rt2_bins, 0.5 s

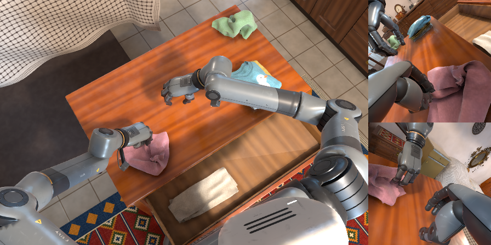R 551 -126 873, 8 10 -99, 50 85 13, 36, tips 17 20 123, 26 73 125, 6 74 124, -15 74 121. L 499 46 798, 1 0 -100, -17 99 0, 0, tips 14 -48 119, 24 -52 124, 6 -56 124, -13 -51 121. Base. Camera 144 73 1834, 32 -17 -93, -50 -86 -1

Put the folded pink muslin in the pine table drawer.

0 128 128 128 128 128 128 158 128 128 128 128 128 128 128 128 128 128 128 128 131 129 155 128 128 128 255 128 128 128 128 128 128 128 129 127 128 129 128 128 128 128
